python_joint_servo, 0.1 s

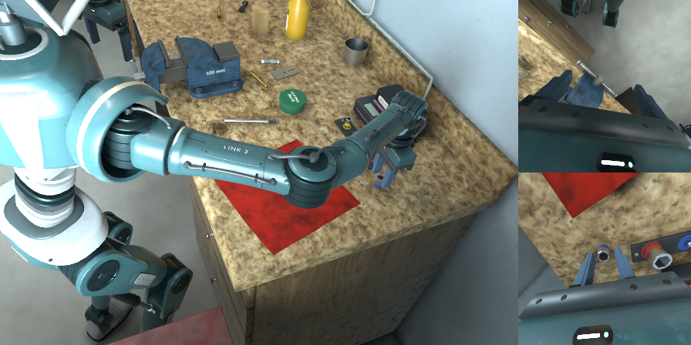R joints 80 69 -83 62 88 -87 28, 474 -567 407, 0 0 -100, 57 82 0, 36. L joints 89 40 -64 132 107 -109 94, 298 132 552, 0 0 -100, 0 100 0, 110. Torso joints 416. Base. Camera -266 -705 1180, 55 36 -75, 59 -80 5
right.servo_j([1.401, 1.205, -1.441, 1.089, 1.528, -1.513, 0.492])
right.gripper.move(0.036)
left.servo_j([1.556, 0.698, -1.117, 2.296, 1.865, -1.905, 1.645])
left.gripper.move(0.110)
torso.move(0.416)
base.move(0.000, 0.000, 0.000)

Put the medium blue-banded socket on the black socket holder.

right.servo_j([1.360, 1.199, -1.442, 1.082, 1.533, -1.469, 0.490])
left.servo_j([1.555, 0.699, -1.118, 2.297, 1.864, -1.905, 1.645])
